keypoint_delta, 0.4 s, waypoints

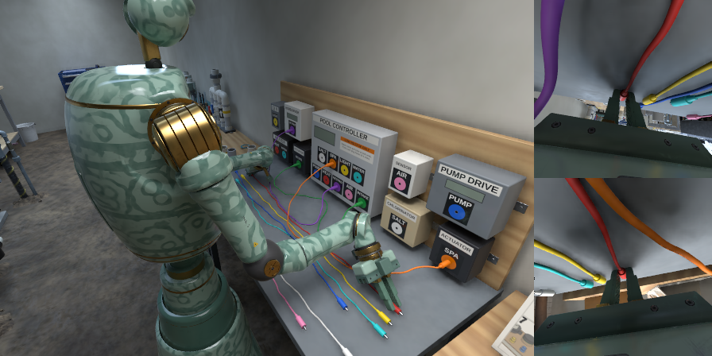R 286 639 471, 33 70 -63, 88 0 47, 12. L -112 639 1225, -35 70 62, -88 -2 -47, 12. Base. Camera 655, -3 48 88, 100 6 0

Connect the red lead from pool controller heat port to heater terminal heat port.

R489476506521501512498501502 L493481489527501516508501500 B500500500
